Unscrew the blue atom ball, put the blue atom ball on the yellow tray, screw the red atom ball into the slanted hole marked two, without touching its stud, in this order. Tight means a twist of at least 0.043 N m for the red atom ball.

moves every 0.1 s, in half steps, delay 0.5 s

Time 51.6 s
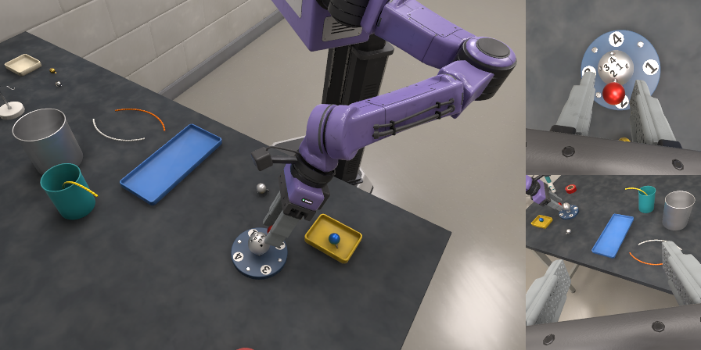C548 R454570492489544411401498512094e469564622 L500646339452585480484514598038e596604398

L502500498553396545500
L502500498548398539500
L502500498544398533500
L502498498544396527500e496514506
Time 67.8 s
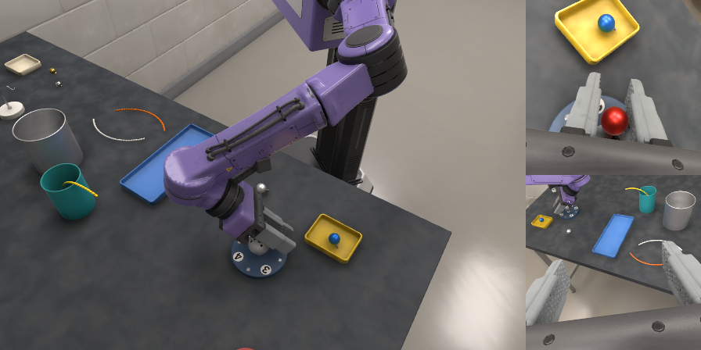C548 R454570491489544411401498512094e469564622 L506649339573567487504476403028e538583379

L537534488
L539536490
L530528500
L517518509
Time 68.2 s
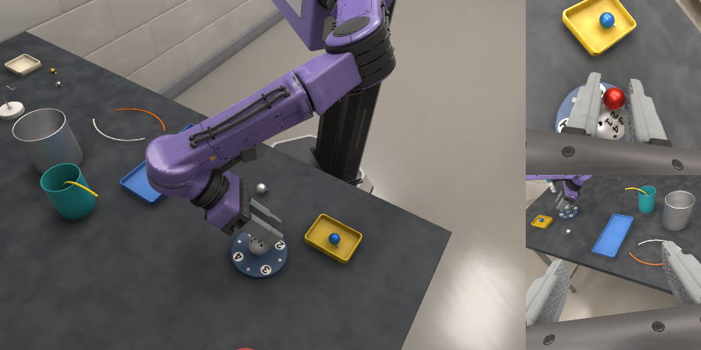C548 R454570492489544411401498512094e469564622 L503645339573567486504476403027e535582380

L495498514
L475480516
L461466514
L459462511
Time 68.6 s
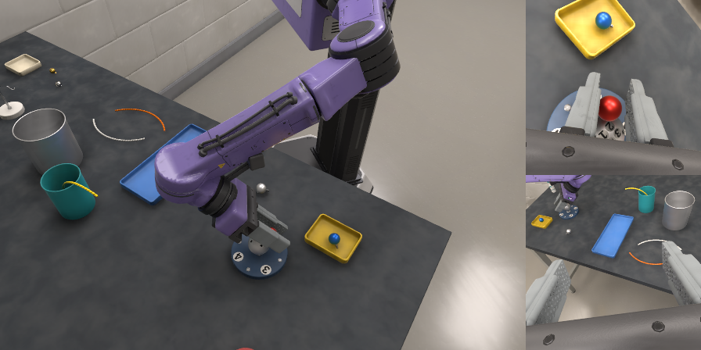C548 R454570492489544411401498512094e469564622 L507650338573567487504476403028e539584379

L470470506
L484480499
L492490496
L498498496
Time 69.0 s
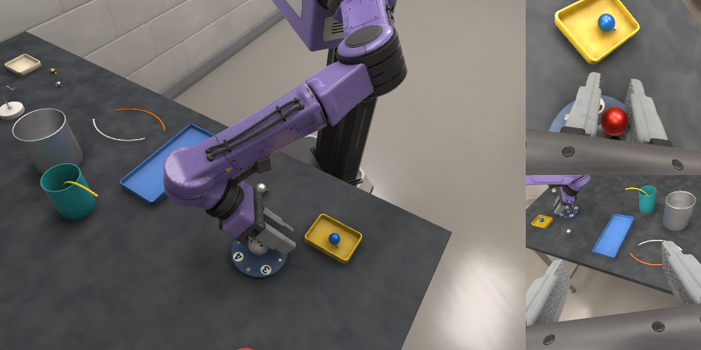C548 R454570491489544411401498512094e469564622 L507650339573567487504476403028e538583379

hold
hold
hold
L500498496
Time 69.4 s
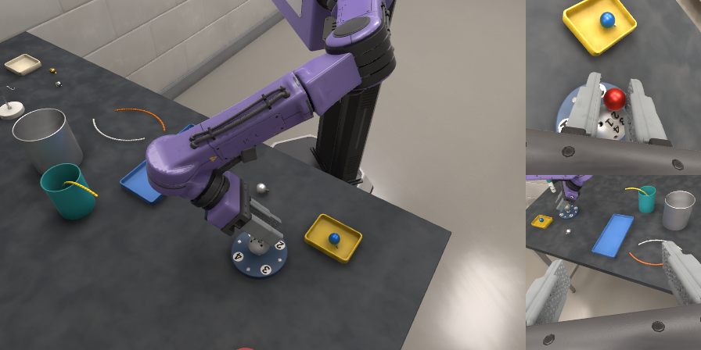C548 R454570492489544411401498512094e469564622 L503646340573567486504476403027e534582380

L503500490500500498500
L513510489
L525522490
L537532488
L541536491
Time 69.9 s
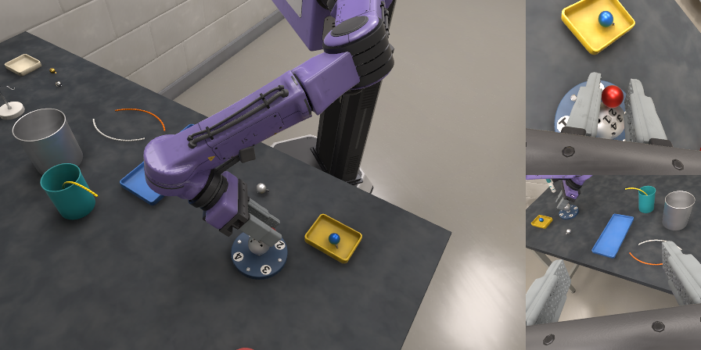C548 R454570492489544411401498512094e469564622 L502646339573567486504476403027e534582380

L532532500
L521522509
L499500514
L477480515
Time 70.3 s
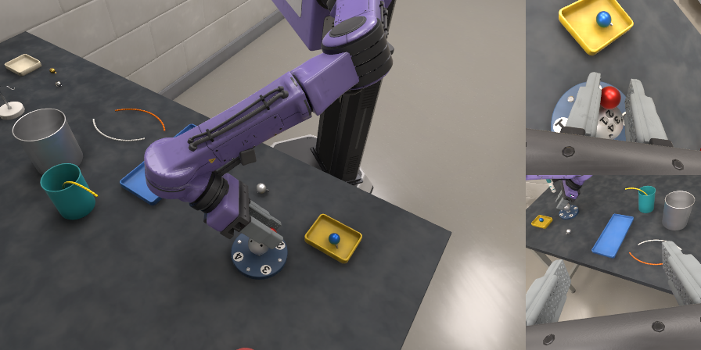C548 R454570492489544411401498512094e469564622 L504647338574566487504476403028e535583380

L461466514
L457460513
L466466506
L480478499
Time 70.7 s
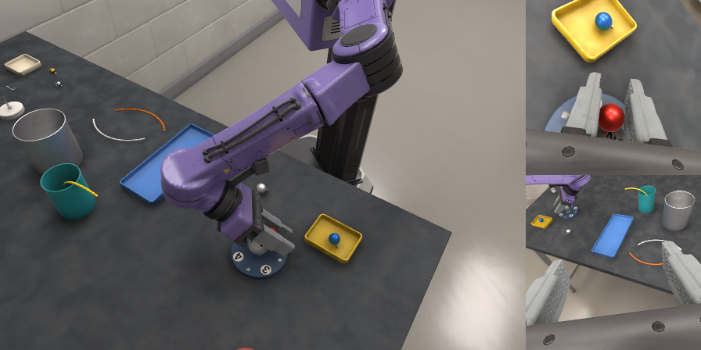C548 R454570491489544411401498512094e469564622 L509652339574566487504476403027e539585379

hold
L502500494
hold
L504500498500500500487
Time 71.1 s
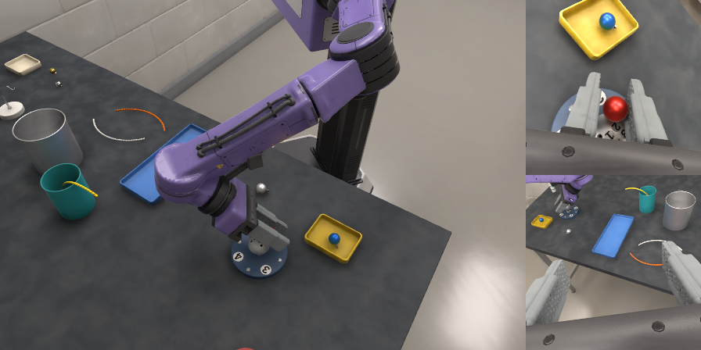C548 R454570491489544411401498512094e469564622 L504648340574566487504476403027e535582380

hold
hold
hold
L500498500498502500500
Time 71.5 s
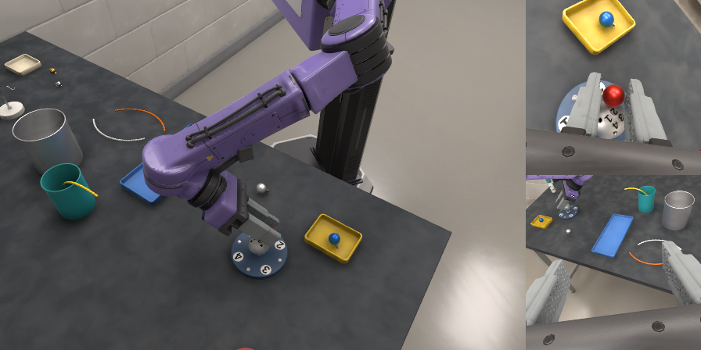C548 R454570491489544411401498512094e469564622 L502646339574566487504476403027e534582380

L500498500490508497500
L500498498482516495500
L500498498476524493500
L500498498474528492500
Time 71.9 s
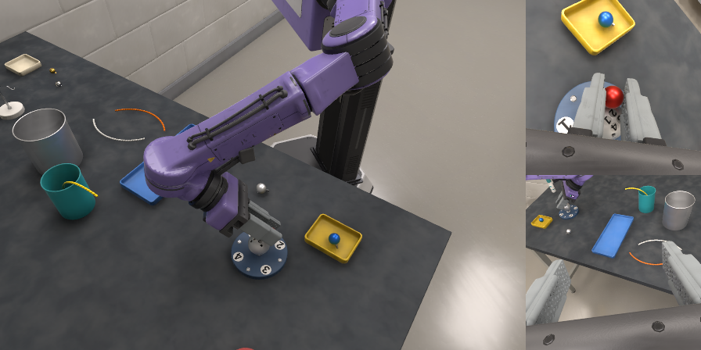C548 R454570491489544411401498512094e469564622 L503646339574566487504476403020e534582380

L500498498474528492500
L500498498474528492500
L500498496474526492500
L500500496474526492500
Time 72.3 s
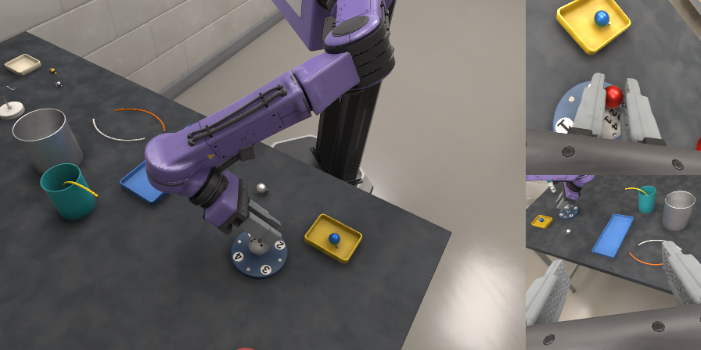C548 R454570491489544411401498512094e469564622 L502646339574563477497469405020e535581380

L500500498482518495500
hold
hold
hold
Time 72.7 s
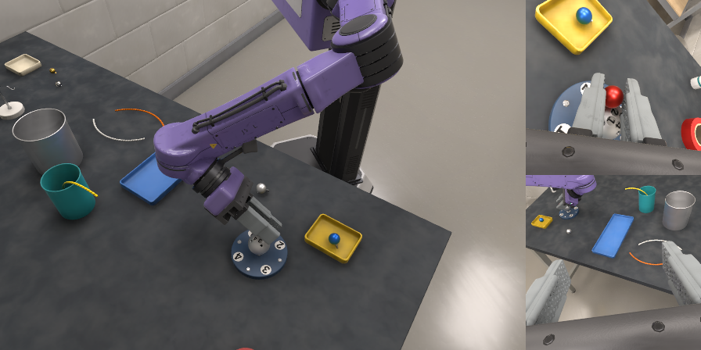C548 R454570491489544411401498512094e469564622 L502646339571555457481456412020e538581379

L500500500500502500516
hold
hold
hold
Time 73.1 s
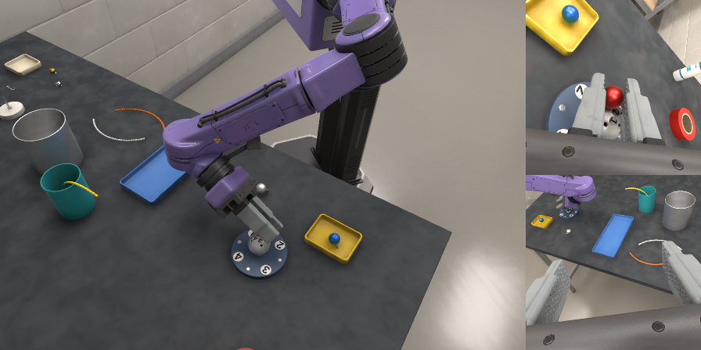C548 R454570492489544411401498512094e469564622 L502646339569550447473450418020e539581379

hold
hold
L489490509500500500504
L475478520500500500515
L462462534
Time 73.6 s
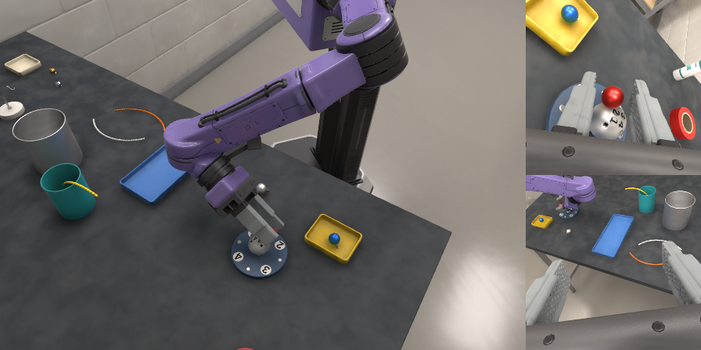C548 R454570492489544411401498512094e469564622 L502646339568550447473450418036e539581379

L455446545500500500516
L459430552e467442520
L467416554500500500517e470424526
L477406555e476410535
L483402553500498500510e479404543
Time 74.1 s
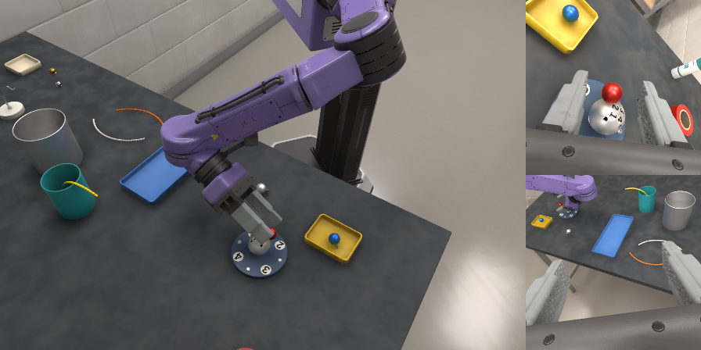C548 R454570491489544411401498512094e469564622 L498642342568550447472450418065e537579380

L487412547e481412545
L490430537e485428541
L495456524
L497478512
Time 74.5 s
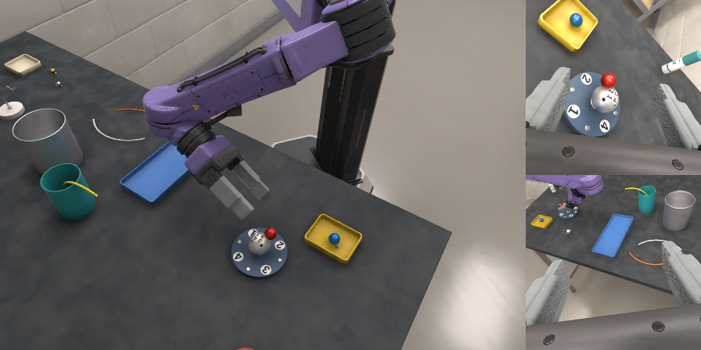C548 R454570491489544411401498512094e469564622 L493631349568550446472450418084e532568384

hold
hold
hold
L500500500
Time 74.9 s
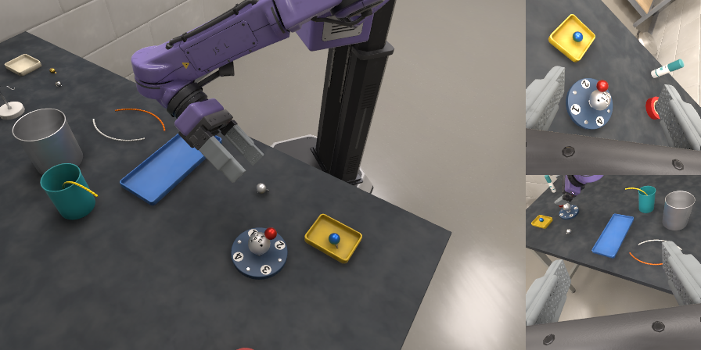C548 R454570492489544411401498512094e469564622 L491618356568550447473450418094e530556390

hold
hold
hold
hold
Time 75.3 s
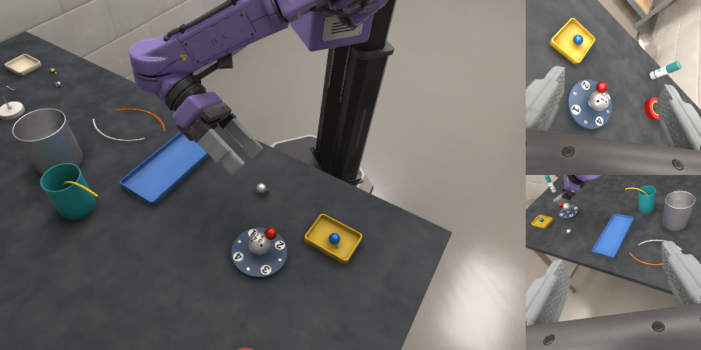C548 R454570491489544411401498512094e469564622 L491617357568550447473450418094e530555391

hold
hold
hold
hold
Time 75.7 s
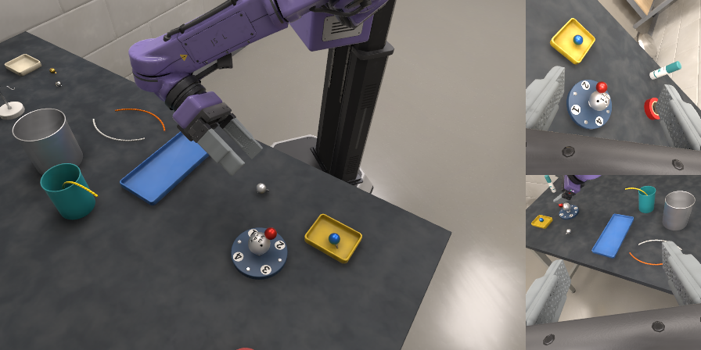C548 R454570491489544411401498512094e469564622 L491617357568550447473450418094e530555391

hold
hold
hold
hold
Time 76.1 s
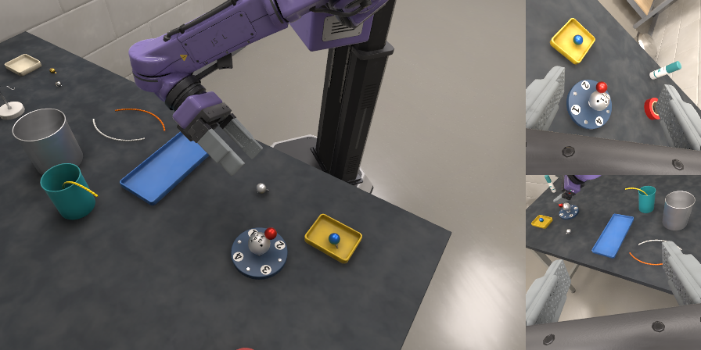C548 R454570491489544411401498512094e469564622 L491617357568550447473450418094e530555391

done
